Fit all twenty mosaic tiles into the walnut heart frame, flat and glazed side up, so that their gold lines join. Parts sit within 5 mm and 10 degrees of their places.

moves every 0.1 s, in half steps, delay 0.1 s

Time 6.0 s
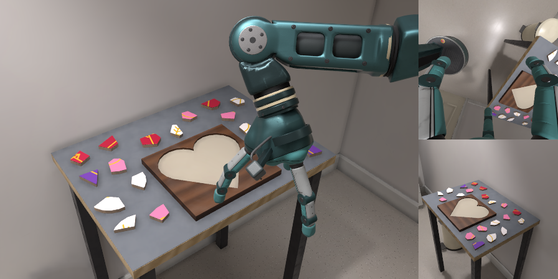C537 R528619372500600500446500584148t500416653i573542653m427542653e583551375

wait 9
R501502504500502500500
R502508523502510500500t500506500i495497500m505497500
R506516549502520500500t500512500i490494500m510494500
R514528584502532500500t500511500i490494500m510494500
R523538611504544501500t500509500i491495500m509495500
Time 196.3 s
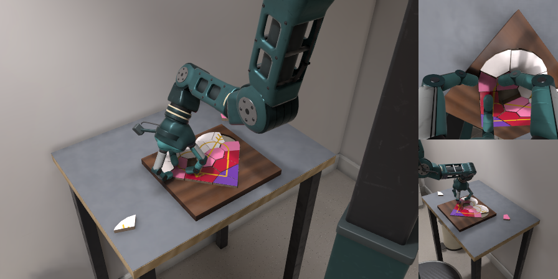C537 R483675449501600499566500575040t500472636i524514637m476514636e530601410

R473476458502484500500
R453484426500470500500
R432492400500458500500
R424498386500454500500
R423502388500456502500
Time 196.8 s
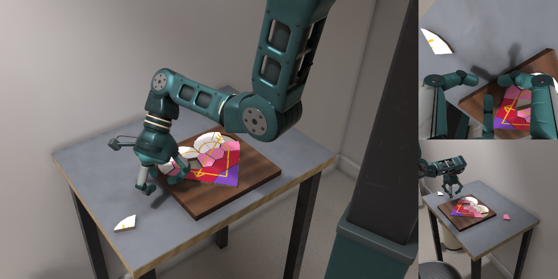C537 R468672428500600501541499591038t500472636i524514637m476514636e528601406

R436510401498464501500
R447516423498472501500
R469518453498484500500
R486516480498494500500
R497510495498498501500
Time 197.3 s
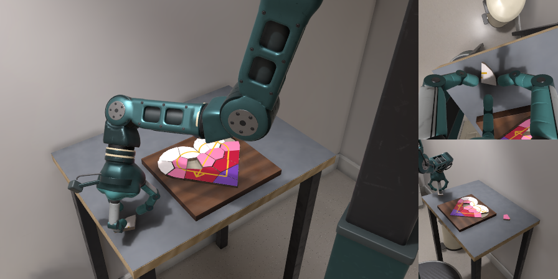C537 R457675410501600501520499598038t500472636i524514637m476514636e520600406

R500504500
hold
hold
hold
R500510502
R501520502
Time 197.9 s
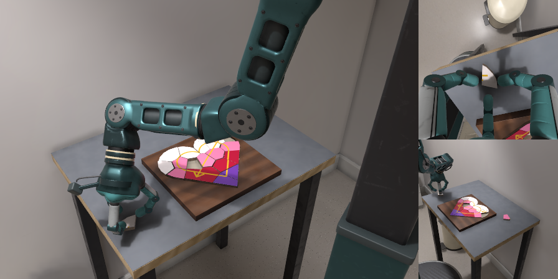C537 R457676410500600500519500598038t500472636i524514637m476514636e520600406

R500522502
R500520500
R500512500
R500504500
hold
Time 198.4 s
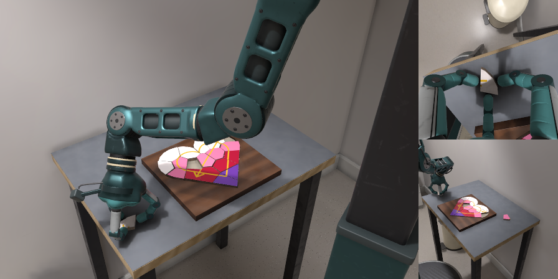C537 R457681410500600500519500598038t500472636i524514637m476514636e518600407

Rt500502500i498499500m502499500
Rt500508500i493496500m507496500
Rt500503500i498499500m502499500
Rt500502499i497498498m503498498
Rt500503498i494497496m505497497
Rt500505498i492496496m507496496
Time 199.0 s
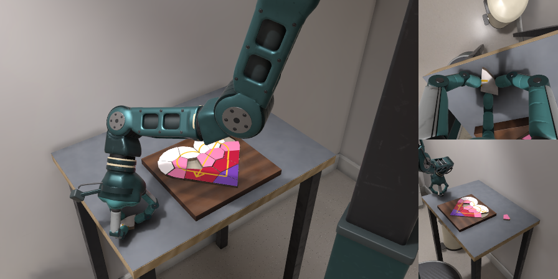C537 R457681410500600500519500598029t500477636i519511636m481511635e518600407

Rt500498501i501501501m499501501
Rt500501500i498499500m502499500
Rt500503498i495497497m505497497
Rt500505497i493496496m507496496
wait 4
R500478500
R501458502
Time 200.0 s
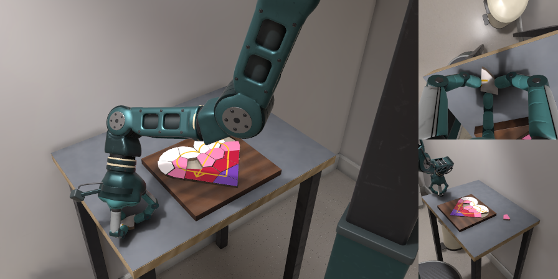C537 R457679410500600500519500598027t500478636i519511636m481511636e519600406

R508454510500506500500
R520462526500514500500
R544476554500530500500
R564488582500546500500
R575496595500556500500
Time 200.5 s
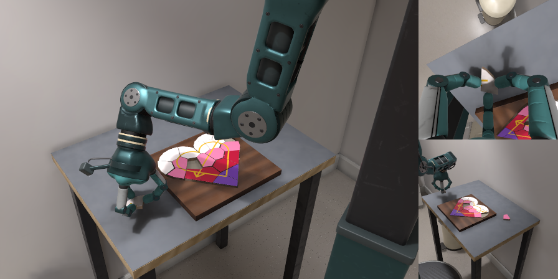C537 R466671422500600499540501591027t500478636i519511636m481511636e529601404

R578500598502560499500
R578500598502564499500
R578500600502566499500
R578502600502564499500
R578502600502564499500
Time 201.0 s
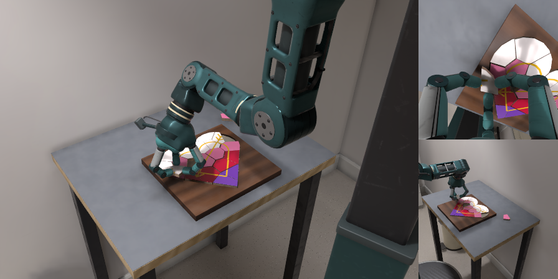C537 R487670449499600499585501553027t500478636i519511636m481511636e535602402

R577500602502562499500
R579500603500560498500
R580502601500556498500
R576502598502552499500
R562506582503540497500
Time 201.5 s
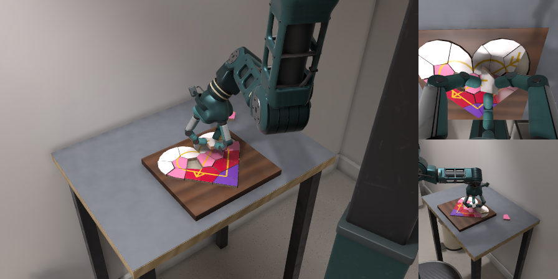C537 R509671476499600499600501501027t500478636i519511636m481511636e535601411

R546514561501528496500
R528516536500516498500
R513514516502508500500
hold
hold
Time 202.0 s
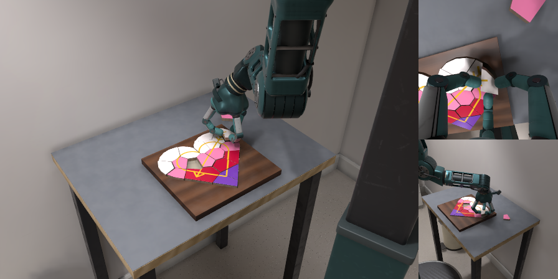C537 R516674485499600500599501486027t500478636i519511636m481511636e535600418

R500500500500500498500
hold
hold
hold
R499502504
R499504506
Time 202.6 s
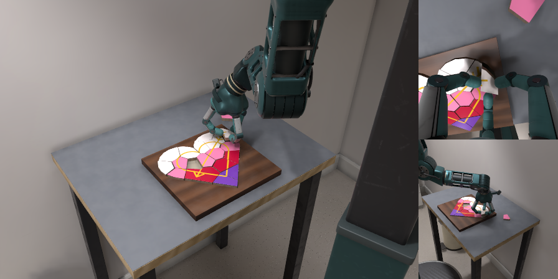C537 R516674485500600500599500486027t500478636i519511636m481511636e535600418

R499506504
R500508502
R500510500
R500510498t500503498i495497497m505497497
Rt500501499i498499499m502499499
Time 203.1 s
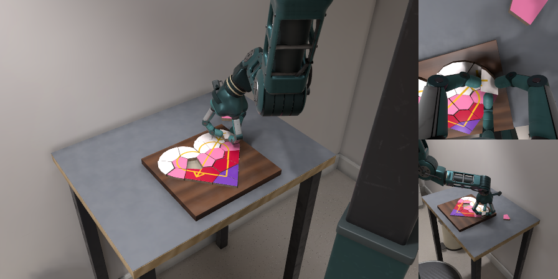C537 R516676485500600500599500486027t500478636i519511636m481511636e535599420

Rt500499500i501500500m499500500
Rt500498500i501501500m499501500
Ri502501500m498501500
hold
Ri502501501m498501501
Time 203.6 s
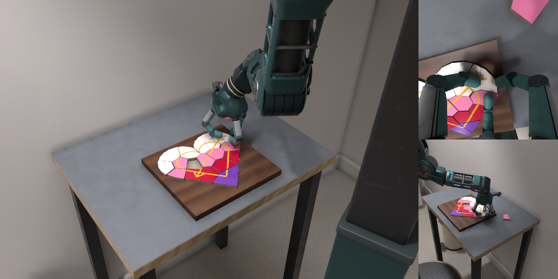C537 R516677485500600500599500486031t500476636i520512636m480512636e535599420

Rt500500501
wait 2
R500494500
R501486504500502500500t500497500i502501500m498501500
R502480517500512500500t500495500i504503500m496503500
R501476537500528500500
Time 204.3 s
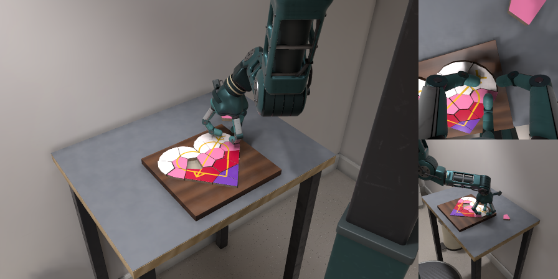C537 R516674487500600500598500482036t500473637i523513636m477513636e535599420

R503482569500552500500
R505492596500572500500
R506500609500582500500
R506504609502580500500
R504512582502560500500
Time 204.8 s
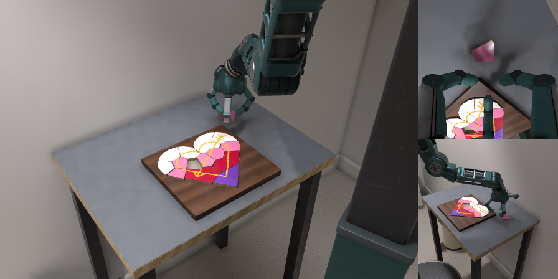C537 R517672511500600499568500426042t500471637i525515636m475515637e534594436

R502518548502536500500
R501516521502516499500
R499510506
R500506500
hold
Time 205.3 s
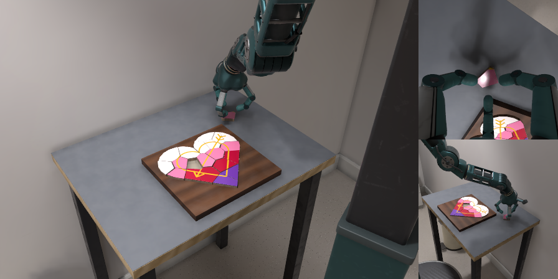C537 R518676518500600500555500416042t500471637i525515636m475515637e532589444

hold
hold
hold
R502510500500502500500
R501522502500504500500
R501524502
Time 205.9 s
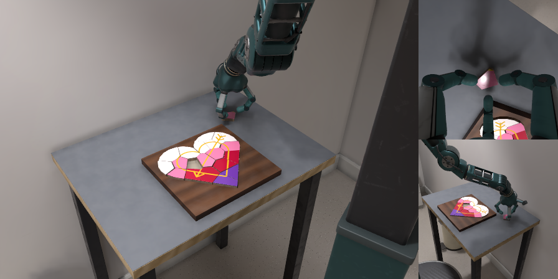C537 R518678518500600500553500415042t500471637i525515636m475515637e532588446

R501520502
R502512500
R500504500
hold
Rt500505500i498499500m502499500
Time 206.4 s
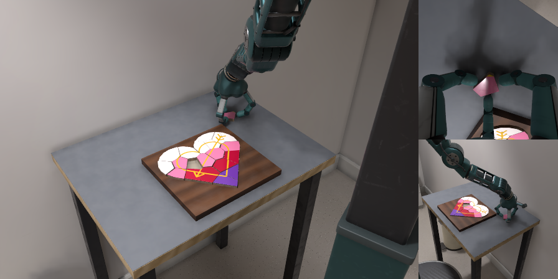C537 R518681519500600500553500415042t500471637i525515636m475515637e532586449

Rt500507500i493496500m507496500
Ri491495500m509495500
Rt500504500i496497500m504497500
Rt500498499i500500499m501499499
Rt500501498i497498498m504498497
Rt500503497i494496496m507496495
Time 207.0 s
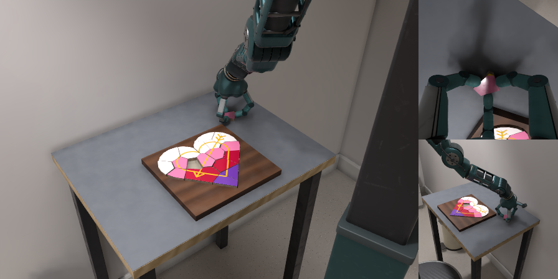C537 R518681518500600500553500415031t500475636i520511636m479512637e532586449

Rt500505497i492496496m508495495
Rt500504498i494496497m507496496
Rt500503498i495497497m506496496
hold
Ri496497497m505496497
Rm505496497
R500496500
R500476500
R500458498500498500500
R500460492500490500500
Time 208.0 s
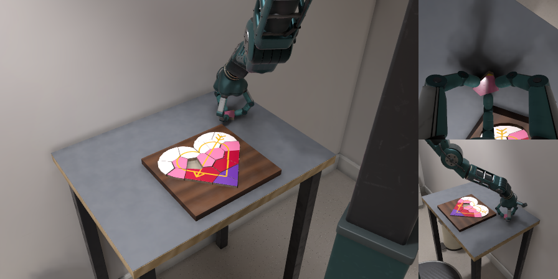C537 R518678519500600500553500415031t500475636i520511636m480512636e532589444

R498472483500476500500
R497480472500450500500i496497498m505496497
R497484464498428500500i496497498m505496497
R495488464498418500500t500504498i496496497m505495496
R492496465500414500500i495496497m506495496
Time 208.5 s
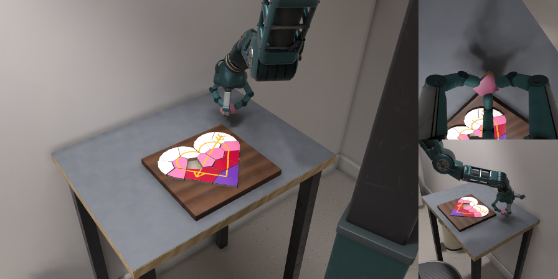C537 R517671512501600500584500446031t500475636i520511636m480512636e535592440

R492498467500414502500t500505497i494495496m507494495
R492500467498414501500i494495496m507494495
R493500471498414500500i494495496m507494495
R491500471498414500500i494495496m507494495
R490498473498414500500i494495496m507493495
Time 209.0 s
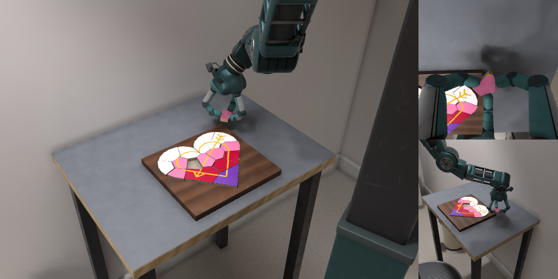C537 R515671503500600501597500525031t500475636i519511636m480512636e534588446

R490498475500414500500i494495496m507493495
R489500477500414500500i494495496m507493495
R487500476498414500500i494494496m507493495
R487498478498416500500i494494496m507493495
R486498480500416500500i494494496m507493495
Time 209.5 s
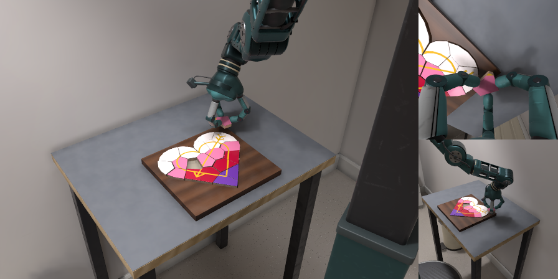C537 R512670496500600500547500588031t500475636i519511636m480512636e528583453

R485500480500414500500i494494496m507493495
R483500479500414500500i495494496m507493495
R483500479500416500500i495494496m507493495
R483500479500414498500i495494496m507493495
R480500481500414498500t500506497i495494496m507493495
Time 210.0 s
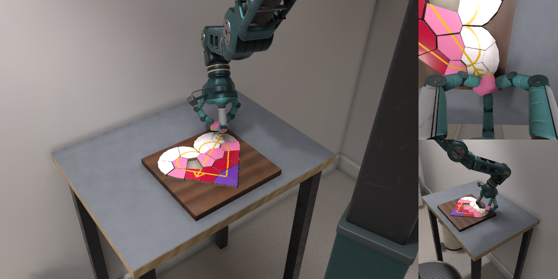C537 R508671490500600501468499595031t500475636i519511636m480512636e520584449

R478500480500416500500i495494496m507493495
R477500478500416500500i495494496m506493495
R477500478500414500500i495494496m506493495
R474500473500414500500i495494496m506493495
R473500468500414500500i495494496m506493495
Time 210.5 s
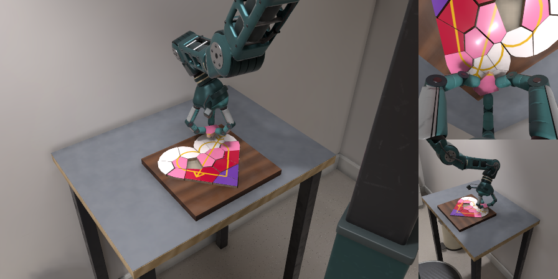C537 R502670485500600500409500541031t500475636i519511636m480512636e516591435

R471500460500414500500i495494496m506493495
R469500451500416500500i495494496m506493495
R468500430500416500500i495494496m506493495
R470502414500420500500i495494496m506492495
R482508417500438500500i495494496m506492495
